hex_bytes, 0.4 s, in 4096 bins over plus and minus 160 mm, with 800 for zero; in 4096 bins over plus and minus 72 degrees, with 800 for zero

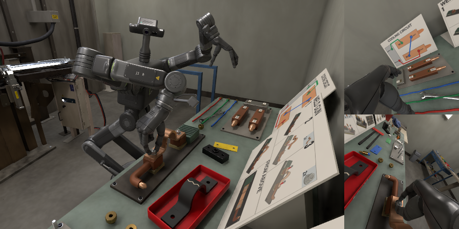R -60 357 532, 0 100 0, -78 0 -62, 5, tips 15 32 125, 16 59 125, 6 45 63, -10 43 56, -22 42 51. L 258 170 1019, 0 100 0, -96 0 28, 96, tips 15 12 123, 21 -106 124, 4 -106 125, -13 -107 122, -28 -104 102. Base. Camera 437, 0 40 92, 100 -1 0

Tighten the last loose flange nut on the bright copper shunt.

7FF7F67FB7FD7F8AAEF2B7E675682A7F088982A8008008008008008008008008007FE7FD8018008008000008008008008008008008008008008008008008008008007FF7FF7FF
